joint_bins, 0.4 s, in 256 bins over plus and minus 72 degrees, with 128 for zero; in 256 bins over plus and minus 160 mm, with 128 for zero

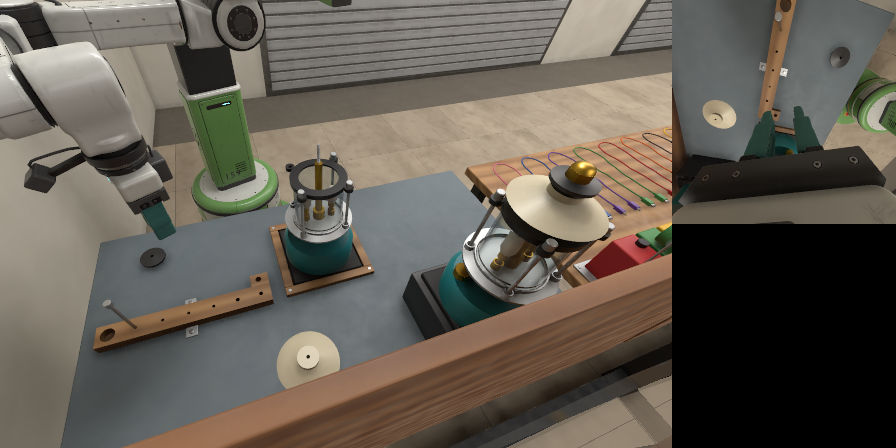R joints 92 94 -86 100 -86 94 88, 677 -297 252, 0 0 -100, -98 -17 0, 29. Torso joints 446. Base. Camera 1107 -257 637, -54 39 -75, 55 83 4

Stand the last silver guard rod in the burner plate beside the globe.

129 122 122 99 121 122 97 78 128 128 128 128
